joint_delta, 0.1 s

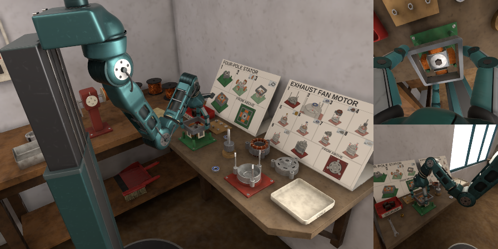R joints -40 17 115 16 -95 161, 376 292 95, -1 -1 -100, -40 -91 1, 115, tips 0 -68 153, 56 32 153, -56 32 153. Torso joints 680. Base. Camera 170 -848 732, 12 87 -49, 98 -19 -9

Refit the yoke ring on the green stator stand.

R500493491499515495485t500528499i462478494m538478494
